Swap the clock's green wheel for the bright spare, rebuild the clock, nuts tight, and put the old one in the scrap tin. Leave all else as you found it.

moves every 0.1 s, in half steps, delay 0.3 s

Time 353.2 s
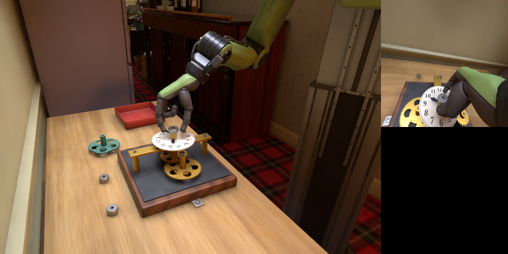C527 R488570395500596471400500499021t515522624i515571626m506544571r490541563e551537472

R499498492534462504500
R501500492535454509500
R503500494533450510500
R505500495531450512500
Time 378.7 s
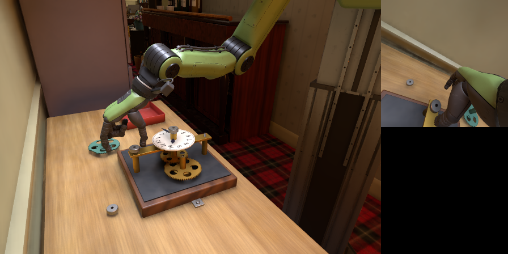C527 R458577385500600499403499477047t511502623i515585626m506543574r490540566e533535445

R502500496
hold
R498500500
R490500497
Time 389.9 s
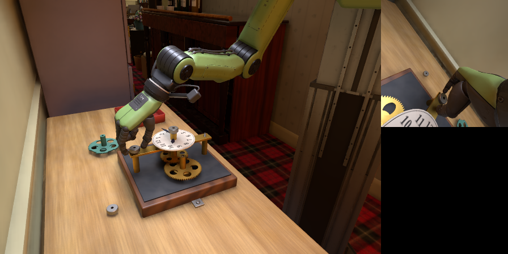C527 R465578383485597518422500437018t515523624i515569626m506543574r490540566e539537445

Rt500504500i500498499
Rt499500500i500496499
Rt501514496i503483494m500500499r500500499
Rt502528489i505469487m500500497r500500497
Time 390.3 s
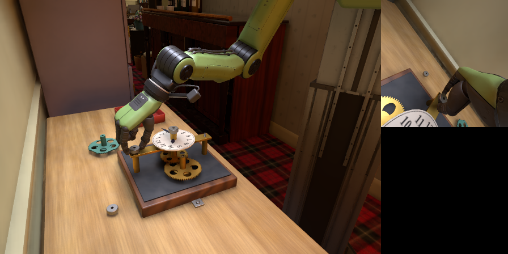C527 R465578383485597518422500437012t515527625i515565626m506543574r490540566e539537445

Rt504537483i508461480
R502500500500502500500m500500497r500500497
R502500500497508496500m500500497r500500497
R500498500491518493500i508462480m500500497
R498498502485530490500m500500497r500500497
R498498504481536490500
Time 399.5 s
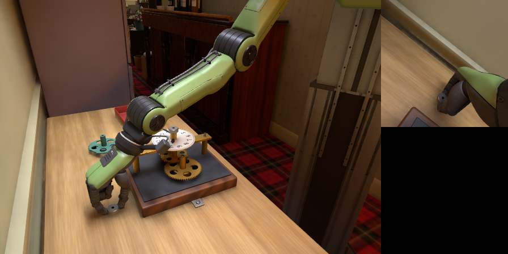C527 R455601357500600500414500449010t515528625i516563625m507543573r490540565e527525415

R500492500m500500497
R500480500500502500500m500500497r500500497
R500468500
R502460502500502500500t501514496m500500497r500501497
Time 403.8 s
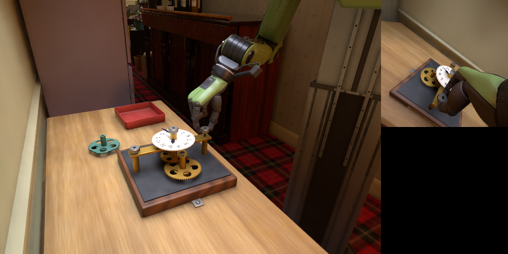C527 R508575405500600499412499453010t515529624i515563625m506545563r490542556e566534483

hold
hold
R502500498t500507498i501493498
R504500497t500501500i500500501
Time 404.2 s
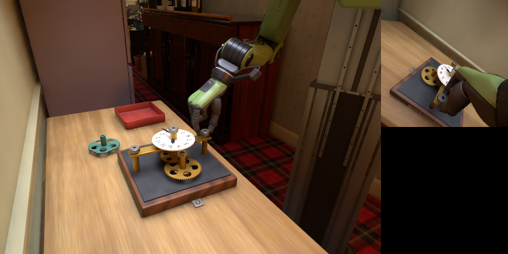C527 R508577406500600499412499452010t515529624i515563625m506545563r490542556e566534483

R504500497500500498500t500498500i500501500
R502500498t501497500i500502500
Rt501496500i500503499
R502500500502498500500t500492500i500508499m500500502r500499502
R504500502t500485500i500516499m500497504r500499505
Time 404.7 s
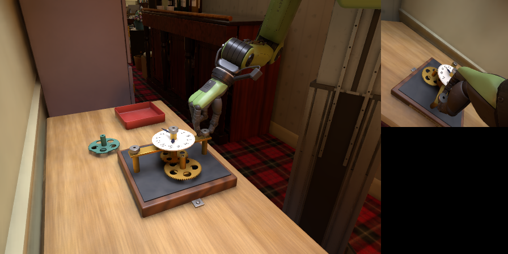C527 R509577405501600499412500452012t515528624i515565626m506545563r490542556e567535482

R503500504500498500500t500484500i500517500m500498508r500499505
R505500505500498500500m500499507r500499506
R506500503i500506500m500501506r500499505
R506500503500498500500i500505500m500501504r500499504
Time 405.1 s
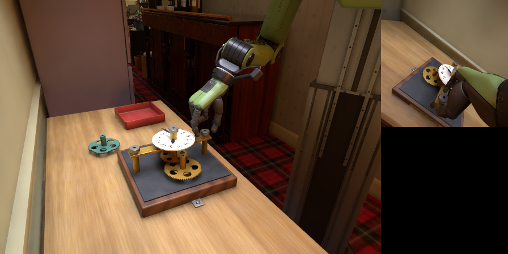C527 R509577405501600500413500451028t515517624i515577625m506543566r490541559e567535482

R506500503i500504500
R506500503500498500500r500500501
R506500503500498500500i500501500r500500501
R505500505i500499500
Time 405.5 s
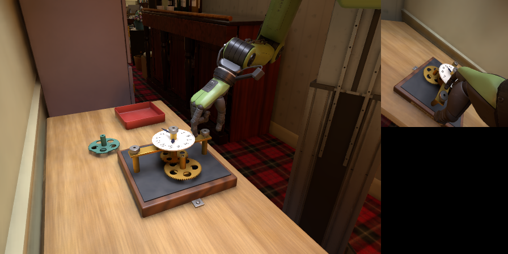C527 R511577406500600499413500450041t515508624i515585625m506543573r490540565e568534483

R507500505500498500500
R513500508500496500500
R517500512
R512500520
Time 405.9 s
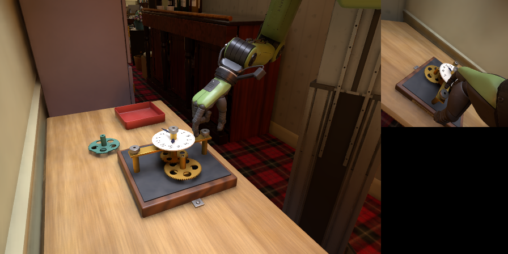C527 R512577407500600500414500449042t515508624i515586625m506543574r490540566e568534485

R503500525500502500500
R504500529i500496500
R511500526i500494500
R520500517500496500500i501493500
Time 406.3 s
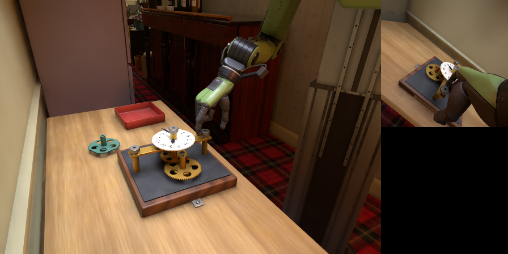C527 R514577410500600499415500448043t515508624i515590625m506543574r490540566e570532488

R524500505500492500500
R525500495502490500500i501494501
R524498483500490500500
R519500474500492500500i502498501
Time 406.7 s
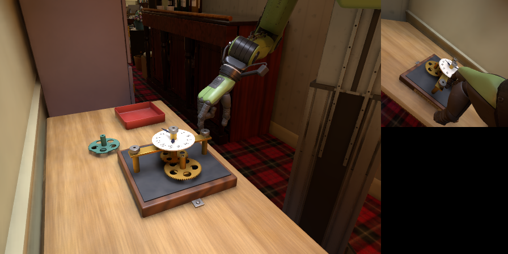C527 R516577414500600499415500447042t515508624i514587625m506543574r490540566e569527494

R512500467500494500500i503502500
R500502468i502505500
R492502471i502508500
R482502480500502500500i500509500
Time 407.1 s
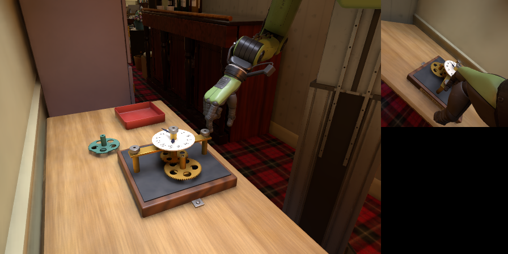C527 R520577412500600500418500443037t515508624i515578626m506543574r490540566e574529493

R477500489500506500500i499511500
R473500503500508500500i499509500
R476500513500510500500i498508500
R481502524500510500500
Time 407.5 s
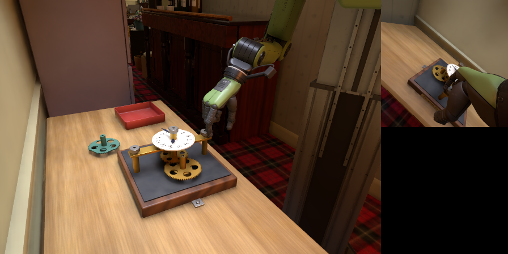C527 R518577407500600500418500443039t515508624i517581626m506543574r490540566e575533486

R490502529500508500500i497499500
R500500528i498497500
R509498523500500500500i499495500
R516498516500496500500i500495500
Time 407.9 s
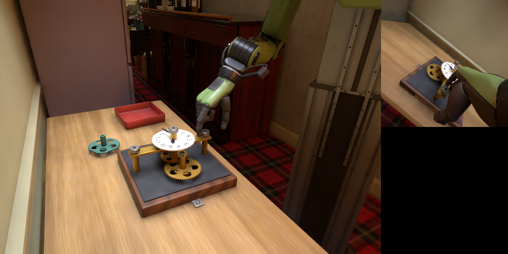C527 R514577410500600500415500448045t515508624i516592625m506543574r490540566e570532488

R521498507500492500500i501494500
R523500497500492500500i501495500
R522500485500492500500i502495500
R519500474500492500500i503496500
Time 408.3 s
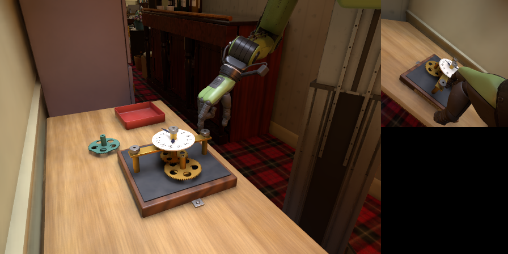C527 R516577414500600500415500447043t515508624i513589625m506543574r490540566e569528494

R514500466500492500500
R505500464500494500500
R494502467i502507501
R483502478500502500500i501509501
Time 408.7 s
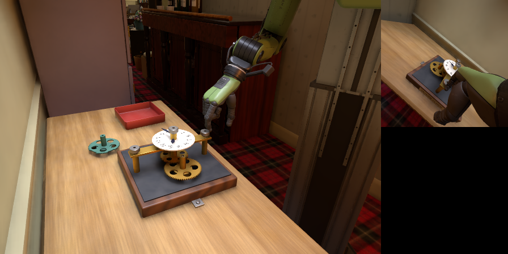C527 R520577413500600500418500443038t515508624i514578625m506543574r490540566e573529493

R477500489500506500500i501511501
R476500501500508500500i499511500
R474500511500508500500i499510499
R479502522500508500500
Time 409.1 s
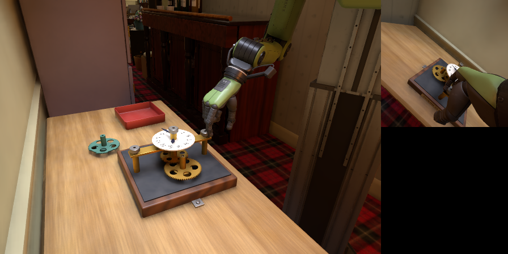C527 R518577407500600500418500443038t515508624i517580626m506543574r490540566e575533486

R486502528500508500500i498501499
R498500528i497498500
R509498525i497495500
R516498516500496500500i499495501
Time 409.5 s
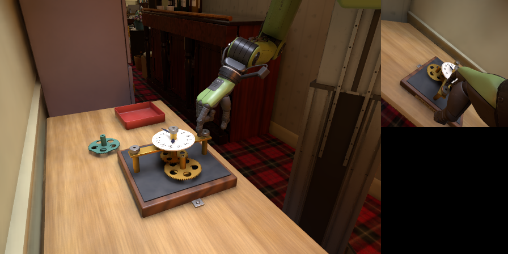C527 R514577410500600500415500447044t515508624i517592625m506543574r490540566e570532488

R521498509500494500500i500493501
R522500499500492500500i501494501
R524500487500490500500
R521500476500490500500i503495500
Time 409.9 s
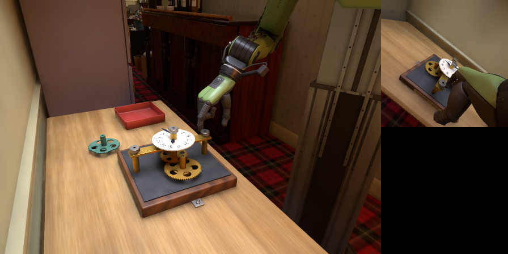C527 R516577414500600500415500447043t515508624i513590625m506543574r490540566e569528494

R516500466i503498500
R505500462500496500500i503502500
R494502467i502506500
R485502478500500500500i501508500
